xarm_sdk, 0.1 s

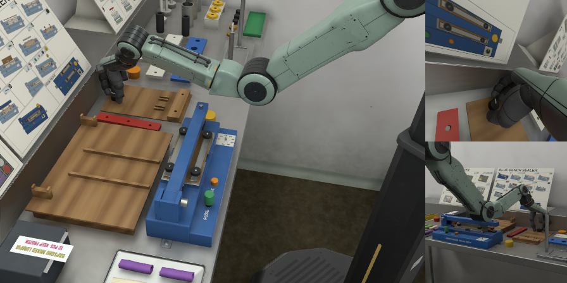R 709 363 25, 0 0 -100, 100 -9 0, 36, tips 19 28 149, 31 83 150, 8 85 150, -13 50 72. Base. Camera -379 912 855, 57 -50 -65, -63 -77 4
arm.set_servo_cartesian([709.4, 363.0, 25.0, 179.8, 0.1, 84.9])
arm.set_gripper_position(267)
arm.move_thumb(19.4, 28.5, 148.8)
arm.move_index(30.8, 83.0, 150.1)
arm.move_middle(8.0, 84.5, 150.3)
arm.move_ring(-13.3, 49.5, 72.4)
base.move(0.0, 0.0, 0.0)

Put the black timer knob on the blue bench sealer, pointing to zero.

arm.set_servo_cartesian([709.4, 362.7, 25.0, 179.8, 0.1, 84.9])
arm.set_gripper_position(281)
arm.move_thumb(19.5, 27.1, 148.8)
arm.move_index(30.7, 84.2, 150.1)
arm.move_middle(8.0, 85.3, 150.3)
arm.move_ring(-13.3, 48.5, 78.4)
